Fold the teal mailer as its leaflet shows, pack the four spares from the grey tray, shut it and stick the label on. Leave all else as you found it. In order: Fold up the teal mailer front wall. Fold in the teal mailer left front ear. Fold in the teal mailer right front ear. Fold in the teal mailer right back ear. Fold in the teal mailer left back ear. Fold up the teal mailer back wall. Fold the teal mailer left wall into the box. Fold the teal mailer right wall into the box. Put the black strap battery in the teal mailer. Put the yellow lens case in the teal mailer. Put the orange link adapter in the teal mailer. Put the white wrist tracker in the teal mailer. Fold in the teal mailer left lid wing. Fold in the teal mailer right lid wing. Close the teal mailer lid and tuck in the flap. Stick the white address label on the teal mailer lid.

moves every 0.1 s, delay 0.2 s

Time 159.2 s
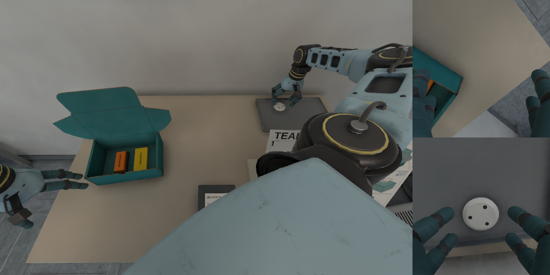C558 R588639387500600500401500511061t519461631i519538631m481538631r481462631e592551316 L402608271500600499428500430112t519566631i519434631m481434631r481566631e381548198 E460557

hold
R500501498
Rt500506500i500494500m500494500r500506500
Rt500503500i500498500m500498500r500502500
Rt500505500i500492500m500492500r500508500
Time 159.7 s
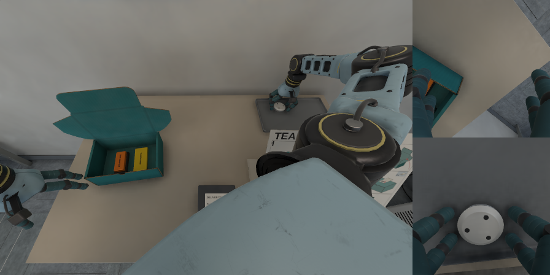C558 R588646387500600500401500511061t519462631i519538631m481538631r481462631e589553320 L402608271500600499428500430112t519566631i519434631m481434631r481566631e381548198 E460557

Rt500504500i500495500m500496500r500504500
Rt500505500i500495500m500495500r500505500
Rt500505500i500495500m500495500r500505500
Rt500505500i500495500m500495500r500505500
Rt500501500i500498500m500498500r500502500
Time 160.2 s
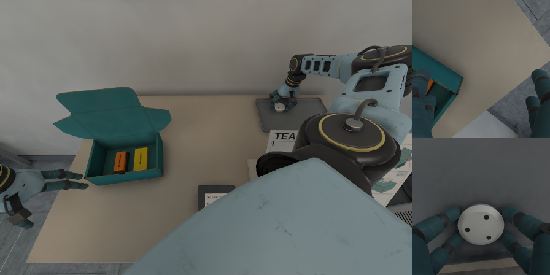C558 R588646387500600500401500511045t519469631i519531631m481531631r481469631e589553320 L402608271500600499428500430112t519566631i519434631m481434631r481566631e381548198 E460557

Rt500505499i500491498m500491498r500508498
Rt500510498i500483496m500483496r500516496
R500498499t500513497i500480495m500480495r500519495
R500493499m500482495
R500486499i500482495
R500474498
R500466498
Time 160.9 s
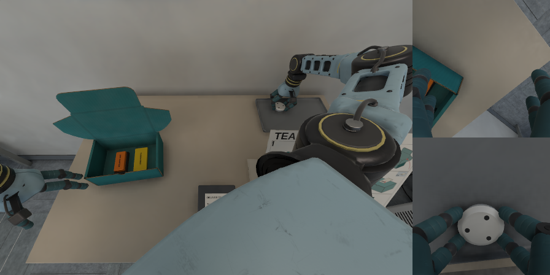C558 R588645387500600500401500511039t519472631i519527631m481527631r481473631e589553319 L402608271500600499428500430112t519566631i519434631m481434631r481566631e381548198 E460557

R500471498
hold
hold
hold
hold
